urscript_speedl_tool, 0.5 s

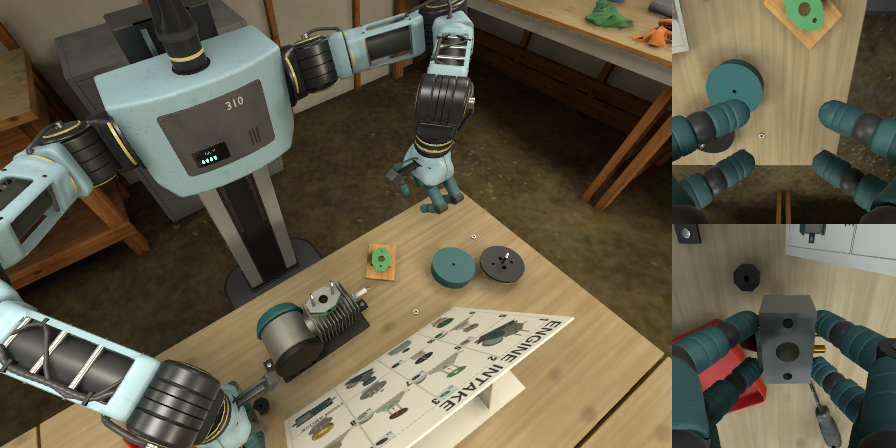R -188 591 63, 0 100 0, 55 0 -84, 31, tips 19 -23 130, 19 24 130, -19 24 131, -19 -23 130. L 133 507 437, 0 100 0, -54 0 84, 37, tips 18 27 111, 19 -27 111, -19 -26 111, -19 26 111. Base. Camera 723, -5 79 61, 100 7 0

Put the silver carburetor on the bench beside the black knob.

speedl(in_tool([-0.035, 0.017, 0.141, 0.01, 0.00, 0.00]), a=5) # right
rq_move(218) # right
set_thumb([0.000, 0.000, 0.000]) # right
set_index([0.000, 0.000, 0.000]) # right
set_middle([0.000, 0.000, 0.000]) # right
set_ring([0.000, 0.000, 0.000]) # right
speedl(in_tool([0.000, 0.000, 0.000, 0.00, 0.00, 0.00]), a=5) # left
rq_move(171) # left
set_thumb([0.000, 0.000, 0.000]) # left
set_index([0.000, 0.000, 0.000]) # left
set_middle([0.000, 0.000, 0.000]) # left
set_ring([0.000, 0.000, 0.000]) # left
set_base([0.000, 0.000, 0.000])
